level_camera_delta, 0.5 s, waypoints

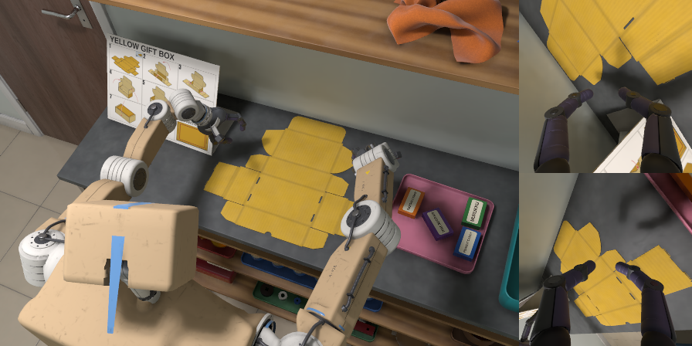R 131 1274 844, -15 87 47, 25 50 -83, 29, tips 0 -23 146, 0 23 147. L -219 1271 1001, 45 87 22, -78 50 -39, 38, tips 0 28 146, 0 -26 146. Base. Camera 1397, -9 83 56, 99 11 0

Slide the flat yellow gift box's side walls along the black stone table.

R500547499500500500501t500500500i500500501 L500548500500500500501t500500500i500500500 B500500500
